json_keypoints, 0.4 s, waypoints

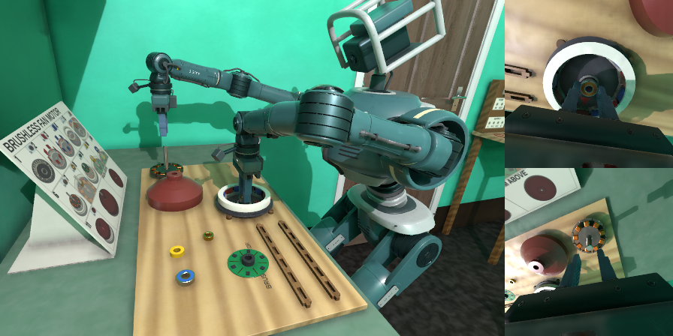R 586 -292 170, 0 1 -100, -13 -99 -1, 31. L 384 -32 46, 0 0 -100, 0 -100 0, 31. Base. Camera 611 671 431, -31 -87 -38, -95 31 5
{"right": {"points": [585.6, -293.0, 290.0, 588.9, -267.1, 170.2, 582.1, -317.4, 169.9]}, "left": {"points": [383.9, -31.7, 165.7, 384.0, -57.4, 45.8, 384.1, -6.7, 45.7]}, "base": [0.0, 0.0, 0.000]}

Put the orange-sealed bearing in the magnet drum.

{"right": {"points": [585.6, -292.9, 290.1, 588.9, -267.1, 170.2, 582.1, -317.3, 169.9]}, "left": {"points": [383.4, -32.6, 159.3, 383.5, -43.0, 39.3, 383.5, -22.9, 39.3]}, "base": [-0.1, 0.0, 0.000]}
